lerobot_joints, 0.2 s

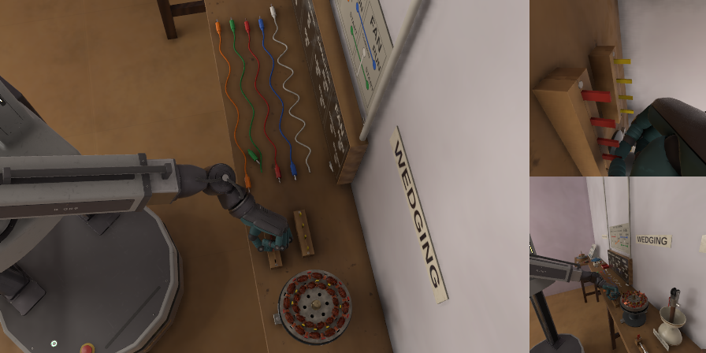R joints -52 65 43 -72 -47 38, 527 351 37, 53 -53 -66, 74 67 6, 0, tips 18 39 103, 20 53 102, 7 34 82, -8 30 75, -17 31 66. Torso joints 691. Base. Camera 694 116 1342, -22 27 -94, 77 64 0
{"j1.pos": -51.6, "j2.pos": 65.5, "j3.pos": 43.1, "j4.pos": -71.8, "j5.pos": -46.9, "j6.pos": 38.4, "grip.pos": 0, "thumb_x.pos": 17.8, "thumb_y.pos": 39.3, "thumb_z.pos": 103.0, "index_x.pos": 19.7, "index_y.pos": 53.3, "index_z.pos": 102.3, "middle_x.pos": 6.8, "middle_y.pos": 33.9, "middle_z.pos": 82.0, "ring_x.pos": -8.4, "ring_y.pos": 30.4, "ring_z.pos": 75.0, "little_x.pos": -17.4, "little_y.pos": 31.0, "little_z.pos": 66.1, "t1.pos": 691.4, "forward.pos": 0.0, "left.pos": 0.0, "turn_left.pos": 0.0}

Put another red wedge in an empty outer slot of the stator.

{"j1.pos": -51.7, "j2.pos": 65.8, "j3.pos": 41.5, "j4.pos": -71.5, "j5.pos": -47.1, "j6.pos": 37.9, "grip.pos": 0, "thumb_x.pos": 17.7, "thumb_y.pos": 41.9, "thumb_z.pos": 101.9, "index_x.pos": 20.0, "index_y.pos": 51.6, "index_z.pos": 101.2, "middle_x.pos": 6.8, "middle_y.pos": 32.9, "middle_z.pos": 78.0, "ring_x.pos": -8.5, "ring_y.pos": 29.4, "ring_z.pos": 70.9, "little_x.pos": -16.6, "little_y.pos": 30.6, "little_z.pos": 63.4, "t1.pos": 691.4, "forward.pos": 0.1, "left.pos": -0.3, "turn_left.pos": 0.0}
